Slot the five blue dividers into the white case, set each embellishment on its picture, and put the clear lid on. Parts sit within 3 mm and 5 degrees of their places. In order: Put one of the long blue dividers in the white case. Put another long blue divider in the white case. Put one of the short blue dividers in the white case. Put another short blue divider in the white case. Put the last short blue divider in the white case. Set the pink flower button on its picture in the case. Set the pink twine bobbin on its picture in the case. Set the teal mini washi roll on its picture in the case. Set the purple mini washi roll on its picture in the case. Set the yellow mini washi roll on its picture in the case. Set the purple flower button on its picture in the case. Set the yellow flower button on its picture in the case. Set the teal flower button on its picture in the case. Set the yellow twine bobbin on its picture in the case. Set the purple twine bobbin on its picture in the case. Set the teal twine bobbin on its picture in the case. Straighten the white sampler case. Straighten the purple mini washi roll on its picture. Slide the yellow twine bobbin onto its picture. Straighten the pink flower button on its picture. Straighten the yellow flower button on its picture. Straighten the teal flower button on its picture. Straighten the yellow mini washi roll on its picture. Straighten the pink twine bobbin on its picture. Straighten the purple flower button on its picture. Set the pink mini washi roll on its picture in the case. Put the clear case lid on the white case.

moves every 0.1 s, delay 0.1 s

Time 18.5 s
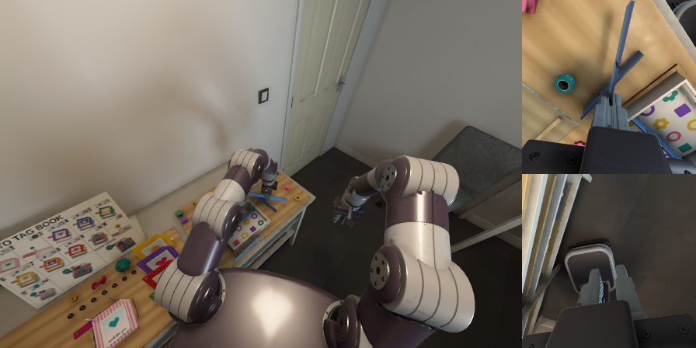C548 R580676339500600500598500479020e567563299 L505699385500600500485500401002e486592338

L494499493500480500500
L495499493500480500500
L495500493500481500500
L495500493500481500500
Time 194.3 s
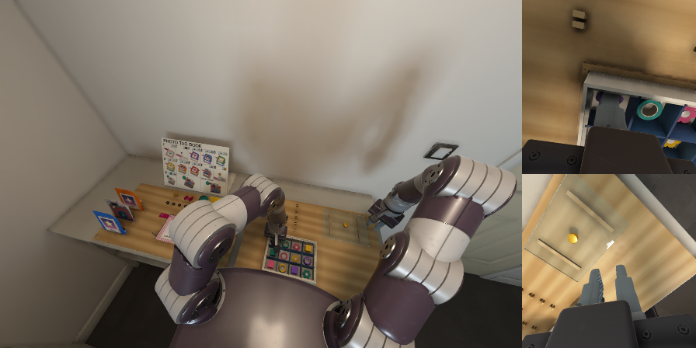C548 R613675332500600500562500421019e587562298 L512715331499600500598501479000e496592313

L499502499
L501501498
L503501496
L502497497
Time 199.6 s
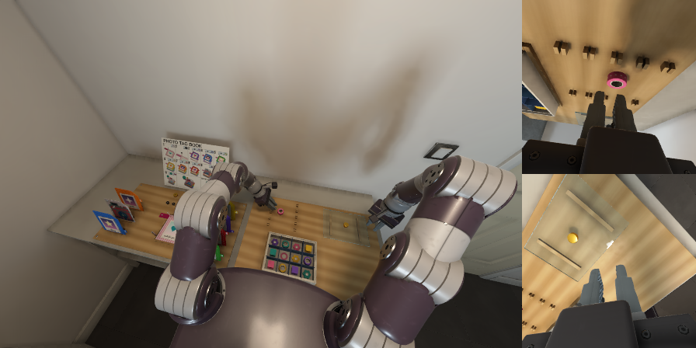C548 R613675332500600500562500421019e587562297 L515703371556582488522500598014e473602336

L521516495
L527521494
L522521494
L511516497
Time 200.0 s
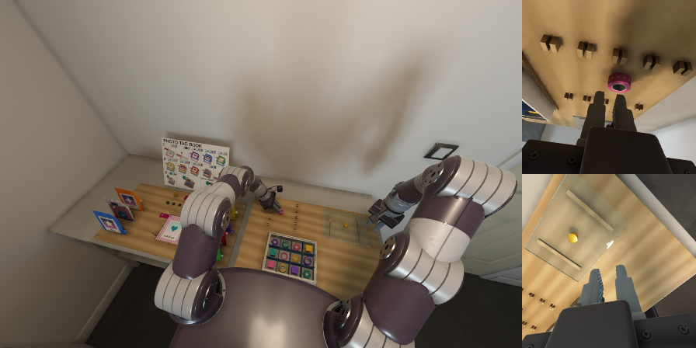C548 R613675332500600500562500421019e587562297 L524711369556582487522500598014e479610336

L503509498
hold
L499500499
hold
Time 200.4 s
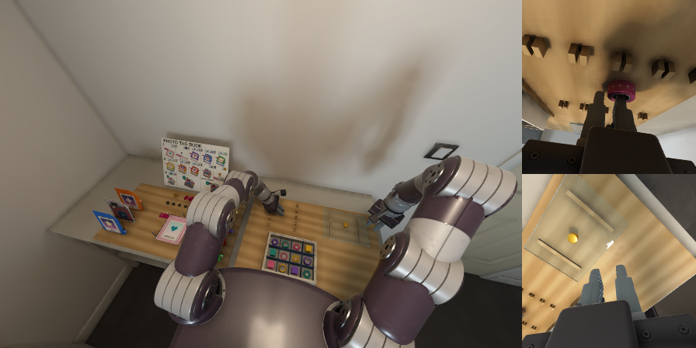C548 R613675332500600500562500421019e587562297 L526714369556582487522500598014e480612335

L499499500500499500496
L499499500
L499499499500500500497
hold
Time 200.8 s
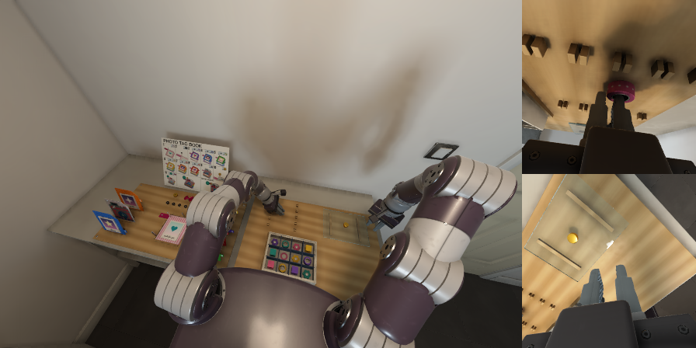C548 R613675332500600500562500421019e587562297 L526714369556582488521500598006e479612335

L499499499500500500497
hold
hold
hold
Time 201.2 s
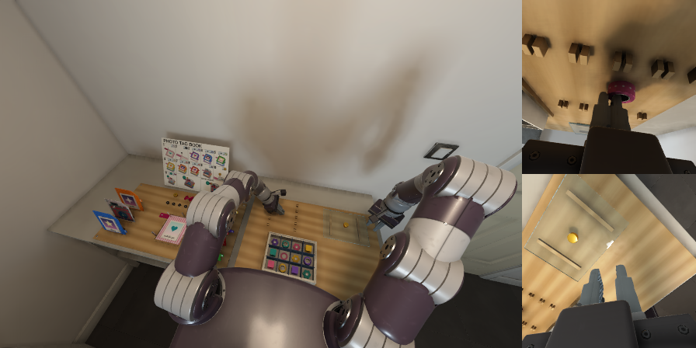C548 R613675332500600500562500421019e587562298 L526714369556582488521500598004e479612336

L499494499
L499487499500500500505
L500473499e498481494
Re501501502 L499464496e498472492
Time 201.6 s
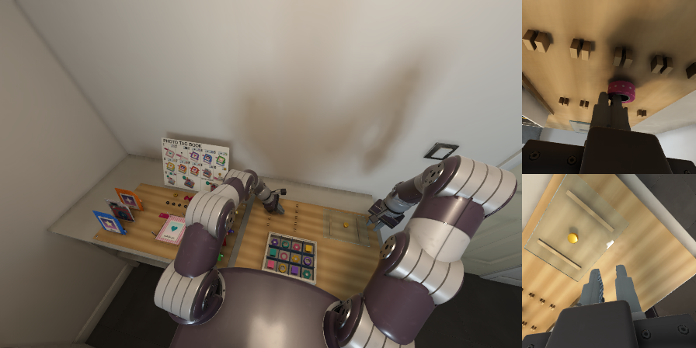C548 R613675332500600500562500421019e587562297 L526711369556582488521500598004e479607334

L499465482496501501500
L499474465492501502500
L499486451490500502500
L498496445490500502500
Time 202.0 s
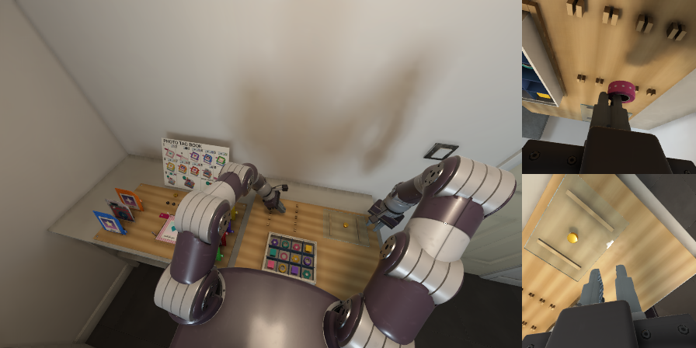C548 R613675332500600500562500421019e587563298 L526699360555582483521506598004e480595329

L498500442490501502500
L499501443490501502500
L498501442490500502500
L498501443490500502500
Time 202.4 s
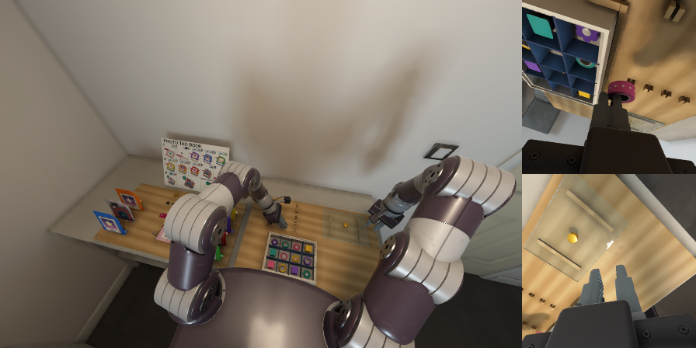C548 R613675332500600500562500421019e587563298 L525699337552581472520520596004e482590323

L498501447490501501500
L498501453491501501500
L499501467
L499500479497500500500
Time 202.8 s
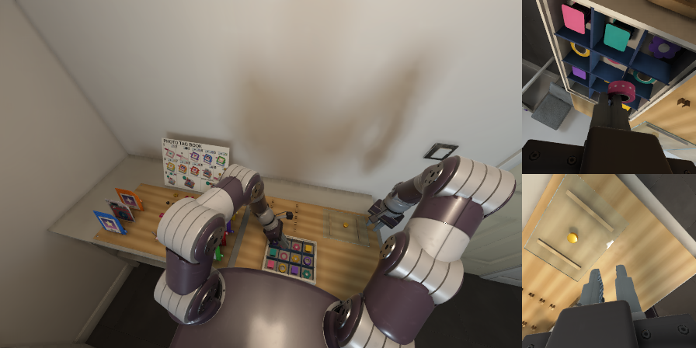C548 R613675332500600500562500421019e587563298 L525699316550578462520533592004e485589318

L499499489
hold
hold
L499500500
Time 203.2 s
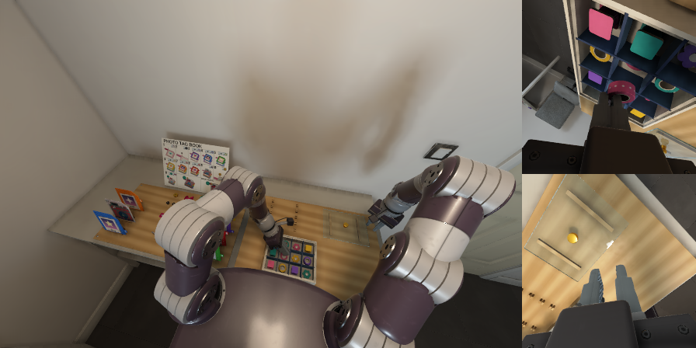C548 R613675332500600500562500421019e587563298 L525699313550577460520534592004e485589317

hold
L500501500
L502502500
L502506500
L500510500
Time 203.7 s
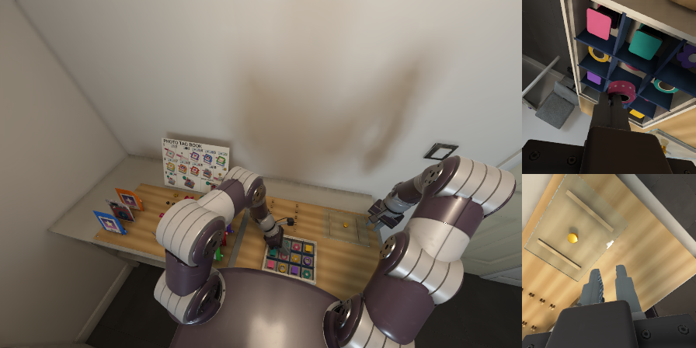C548 R613675332500600500562500421019e587563298 L526700313550577460520534592004e486590318

L499516499
L498520499
L498518499
L498513498
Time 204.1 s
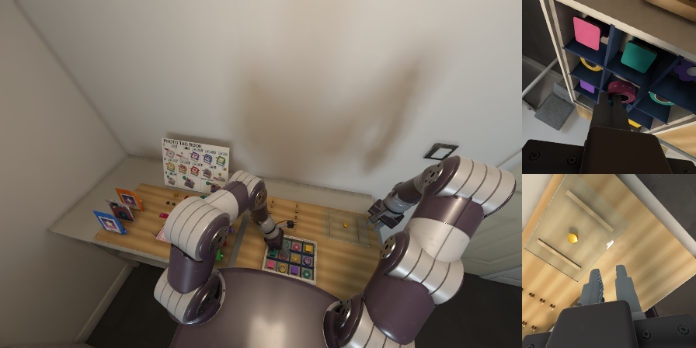C548 R613675332500600500562500421019e587563298 L526707313550577460520534592004e486596319

L499508498
L499504498
hold
hold
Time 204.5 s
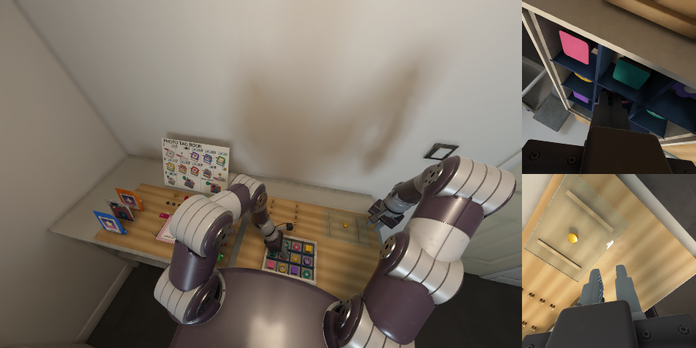C548 R613675332500600500562500421019e587563298 L526711312550577461520534592004e487600320

hold
R498502501500498500518 L499499499500500500510
R497506504500496500500 L499497499500500500506
R496512508500492500500 L499487499
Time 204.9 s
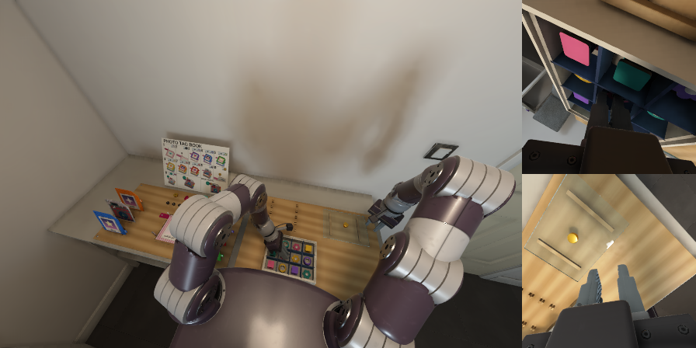C548 R613676333500600500563500422037e587564299 L526711313550577461520534592013e487599319

R494517511500487500500 L498475499500501500500
R493523514500484500500 L494466502502505502500
R492526516501482500500 L487464505504509505500
R493526517501482499500 L477470510506512507500
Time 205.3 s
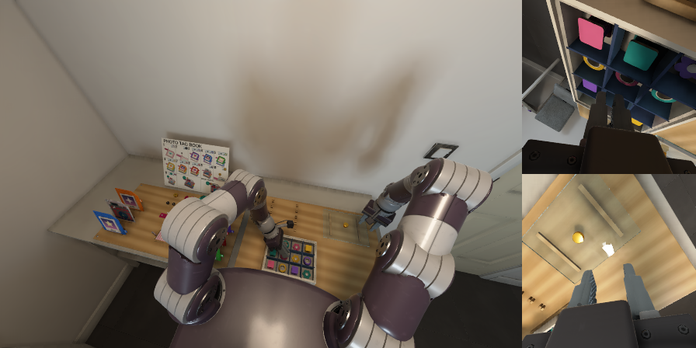C548 R611683337500600499575500433037e588569304 L525702313548578460522533592010e486591318

R492527517501482499500 L468477515507515507510
R492527517500482500500 L464482519507516507500
R492526517500482500500 L462483520508516507500
R493524515501483500500 L461483520509516507500
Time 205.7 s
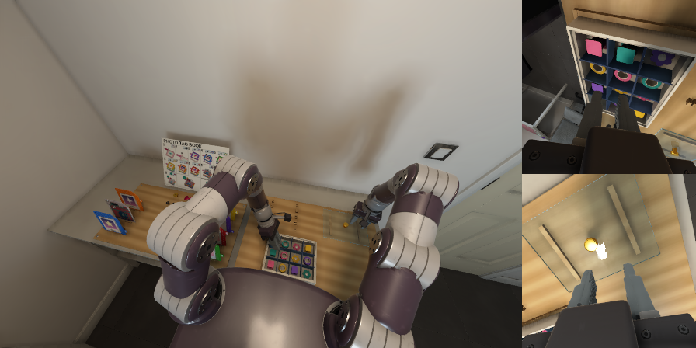C548 R608696346500600499591500458037e588583312 L511691320531587461539526588020e480576317

R494521513501485499500 L462483520509516507500e486482495
R495514509501489499500 L462484520510516506500
R497508505501494500500 L462484521510516506500
R498502502501497500500 L462485521510516505500
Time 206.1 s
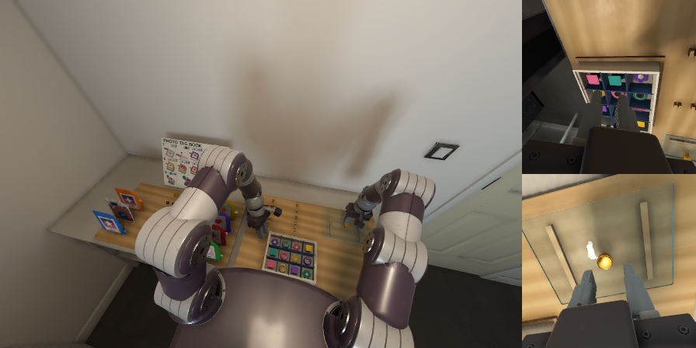C548 R606704351500600500597500477037e587590315 L496683328516593468557518581020e474568314

L462487521510516505500
R499499500 L461488522511516504500
L461489523511516503500
L461491523511516503500
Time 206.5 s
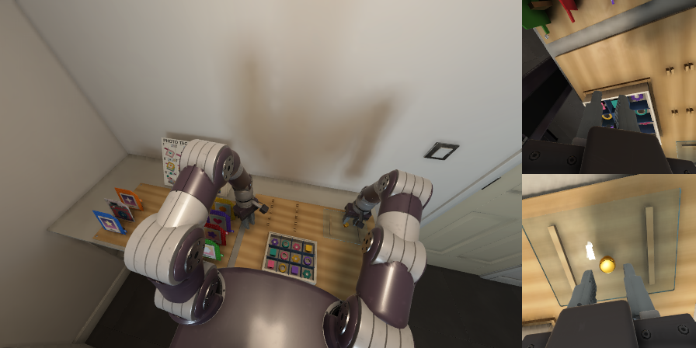C548 R606704351500600500598500478037e587590315 L482679336506597478571511570020e469564312

L461492523511516503500
R500499499 L464494522511514502500
L468495519510513501500
L476496514507510501500
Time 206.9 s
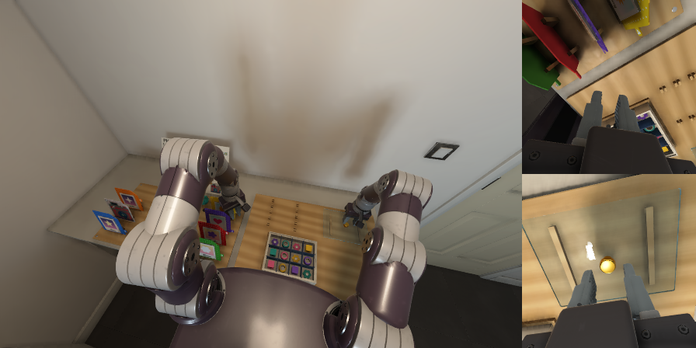C548 R606704351500600500598500478037e587590315 L467675346501600493584503554020e462561310

L485497508504506501500
L493498504
L498499501501501500500
L499499499501500500500
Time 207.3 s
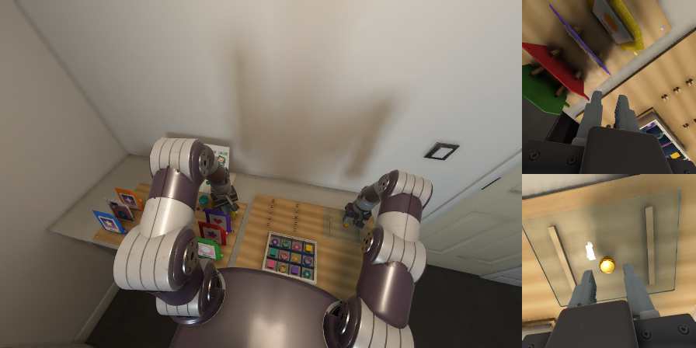C548 R606704351500600500598500478037e587590315 L460674350500600499589500545020e459560310

L499499499
R499500499
R498507500
R498515500
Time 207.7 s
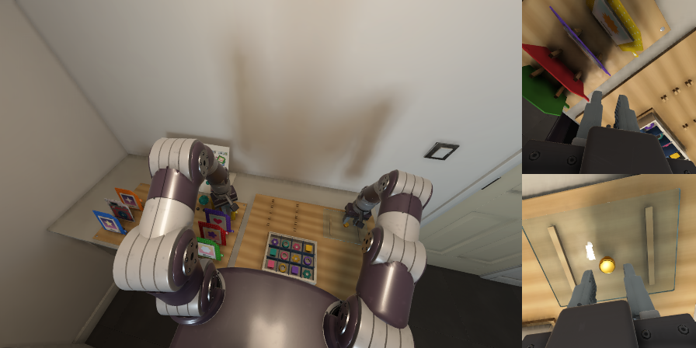C548 R606704351500600500598500478037e587590316 L460674350500600500589500545020e459560309

R498520500
R499518500
R499512499
R499505498
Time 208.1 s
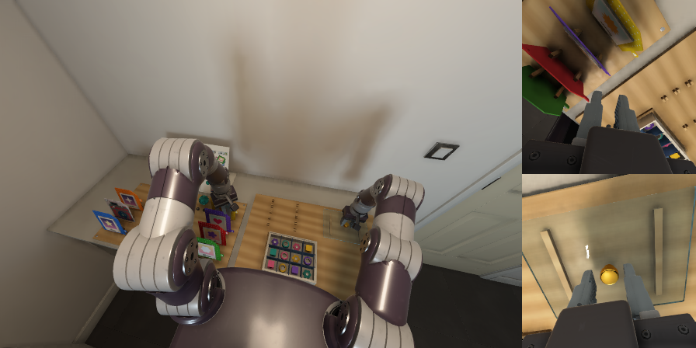C548 R605713351500600500598500478037e587598317 L460674350500600500589500545020e459560309

hold
hold
R500499500500500500462
hold
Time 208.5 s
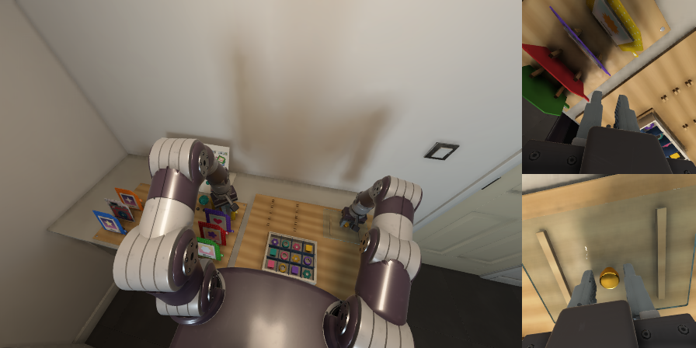C548 R605713351500600500598500478037e587598317 L460674350500600500589500545020e459560309

hold
hold
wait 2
R499493499
R499484499
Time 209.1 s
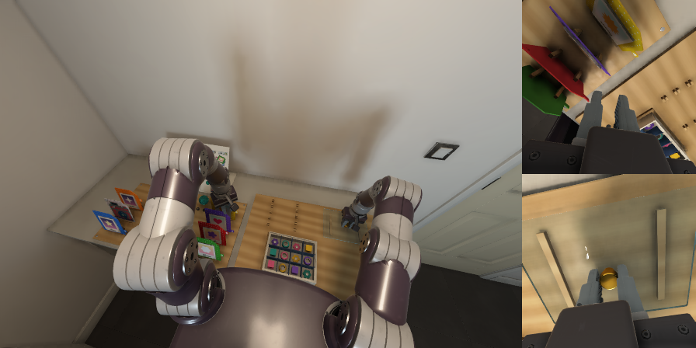C548 R605713351500600500598500478023e587597317 L460674350500600500589500545020e459560309

R498470499
R493462495
R478469488
R461485480
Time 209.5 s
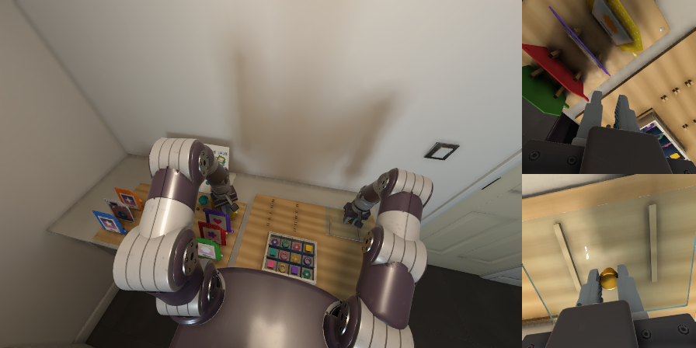C548 R601701349500600501598500478023e584585315 L460674350500600500589500545020e459560309

R452495475
R450500474
R449502474
R449502474
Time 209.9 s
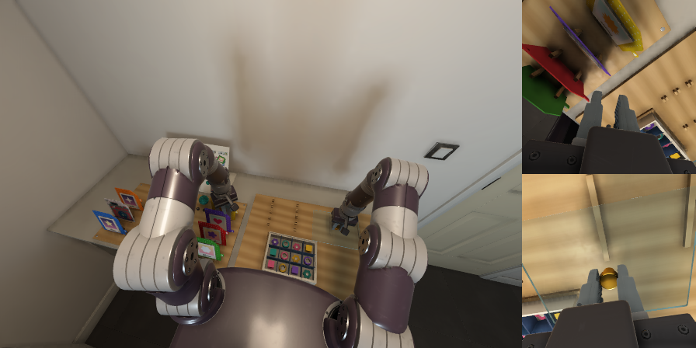C548 R581700339501600500598500478023e573578315 L460674350500600500589500545020e459560310

R449501473
R450501474
R449502474
R449502473
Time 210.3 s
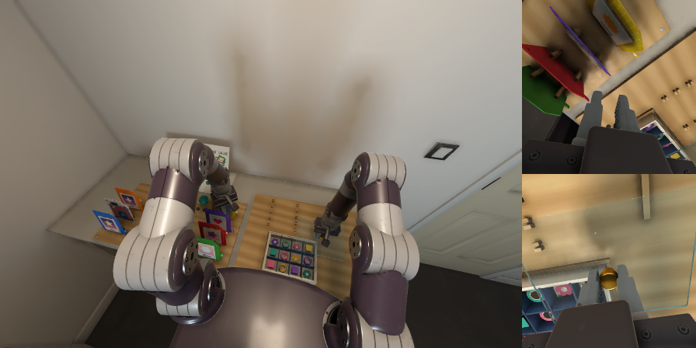C548 R560701328500600501598500478023e559575317 L460674350500600500589500545020e459560310

R450502474
R450502475
R454501478e456502499 Le500500500
R459501479
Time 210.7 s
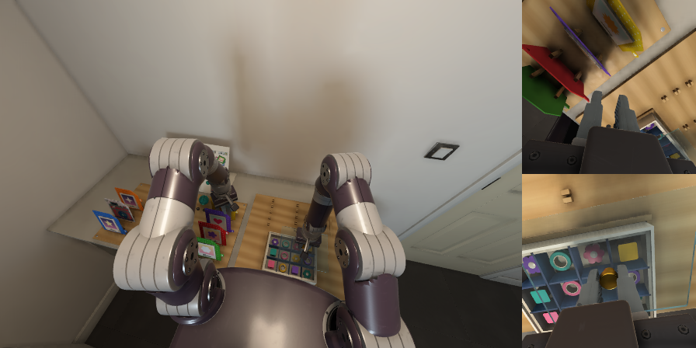C548 R540703318501600500598499478023e540576317 L460675350500600500589500545020e459561310

R470501484
R481501489
R492500495
R498499498
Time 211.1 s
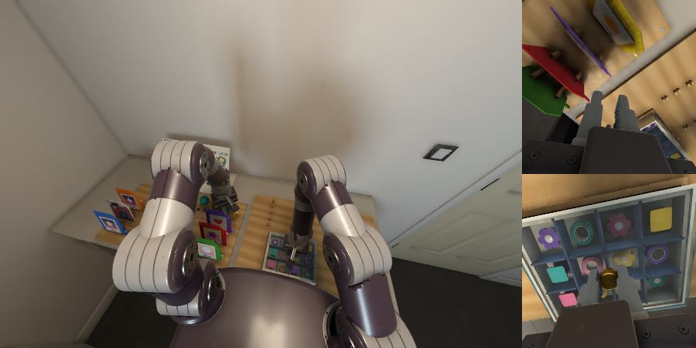C548 R531704314500600500598500478023e531577315 L460676350500600500589500545020e460561310

R500499499
hold
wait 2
R501499499
R502499499
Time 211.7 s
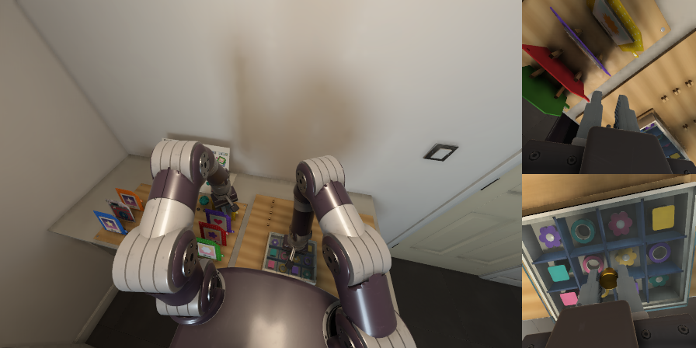C548 R531704314500600500598500478023e531577315 L460676350500600500589500545020e459561310

hold
hold
hold
R500501498498500499500
R499502496497500499500
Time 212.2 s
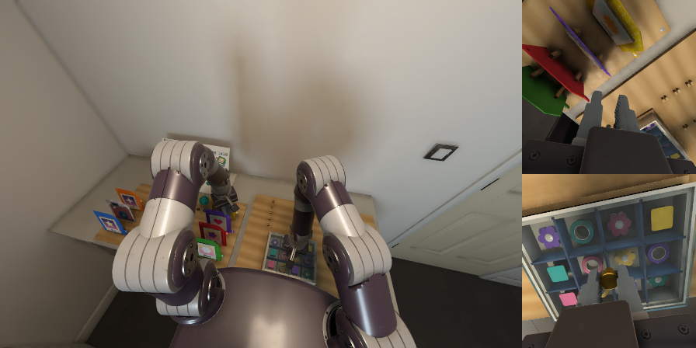C548 R531704313500600500598500478023e531577315 L460676350500600500589500545020e459561310

R499503497498500499500
R500504498
R500502501
R499500502
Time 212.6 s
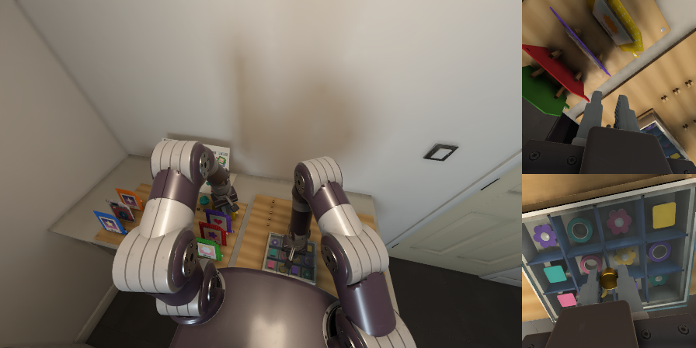C548 R531706313502600497598498478023e530579316 L460676350500600500589500545020e459561310

R499501501501500500500
R500502500502500501500
R501503499502500501500
R501503498502500501500
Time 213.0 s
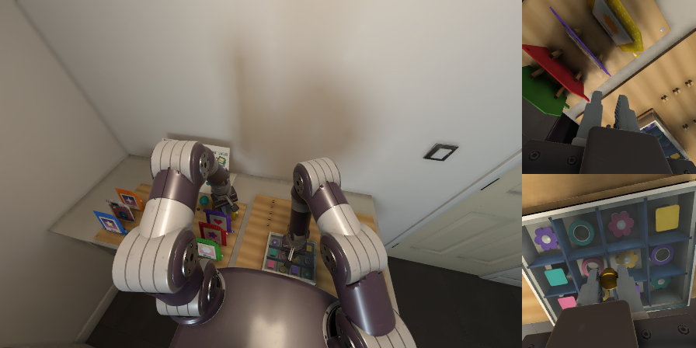C548 R531707314501600499598499478023e530580316 L460676350500600500589500545020e459561310

hold
hold
R501500498
hold
R501501498500500500511
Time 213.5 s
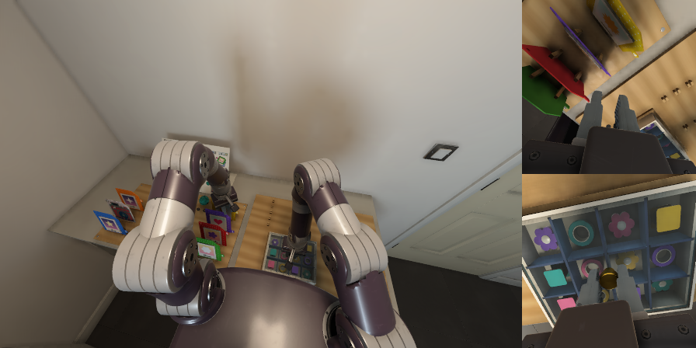C548 R531707313500600500598500478023e530581317 L460676350500600500589500545020e459561310

hold
hold
hold
R500498499500500500540
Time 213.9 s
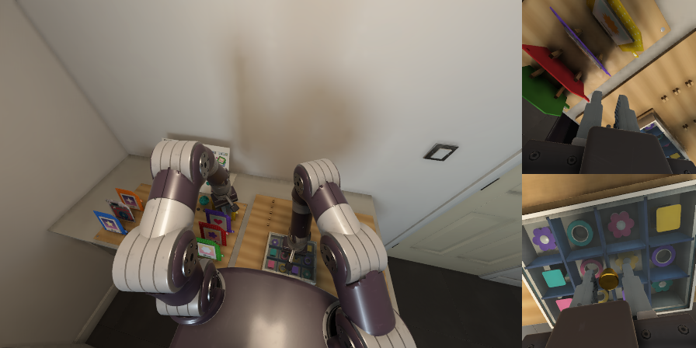C548 R531708313500600500598500478034e530581317 L460676350500600500589500545020e459561310

R502493499500500500540
R506486500500500500531
R519478504
R532472506
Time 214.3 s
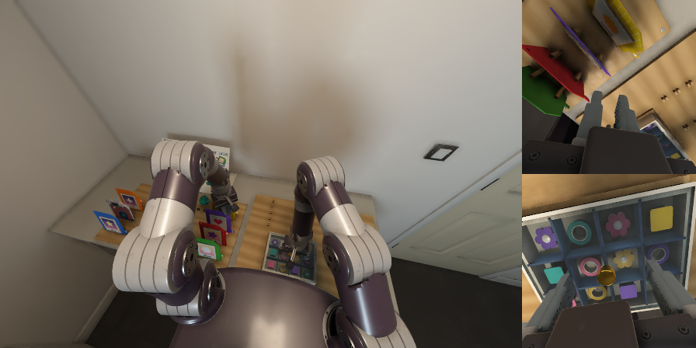C548 R534703314500600500598500478094e534576315 L460676350500600500589500545020e460561310

R542468508
R545467508
R544467507
R539471507
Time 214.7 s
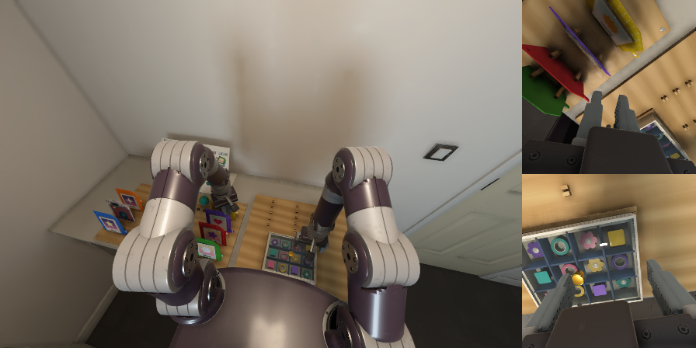C548 R551689318500600500598500478094e551563309 L460676350500600500589500545020e459561310

R529478505
R519486503
R509493501
R503497500
